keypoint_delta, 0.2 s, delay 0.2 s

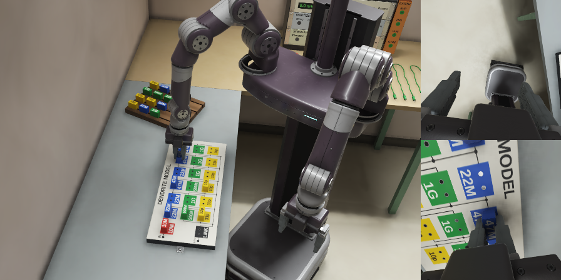R -62 1224 1255, 1 100 1, -99 1 10, 18. L 281 1018 748, 0 100 0, -80 0 60, 94. Base. Camera 1270, 3 67 74, 100 -4 0

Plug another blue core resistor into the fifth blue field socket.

R500500500519500499479500503 L500500500 B500500500
